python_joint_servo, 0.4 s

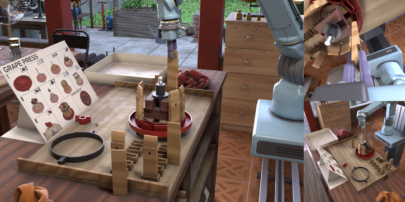R joints -51 31 -62 108 8 79 -29, 488 53 279, -10 4 -99, -30 -95 0, 8. Torso joints 583. Base. Camera 167 1302 621, 28 -88 -37, -95 -30 0
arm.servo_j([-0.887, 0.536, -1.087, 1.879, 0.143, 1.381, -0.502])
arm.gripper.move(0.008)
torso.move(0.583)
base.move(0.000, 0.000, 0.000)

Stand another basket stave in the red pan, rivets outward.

arm.servo_j([-0.833, 0.651, -1.022, 1.977, 0.350, 1.199, -0.564])
arm.gripper.move(0.001)
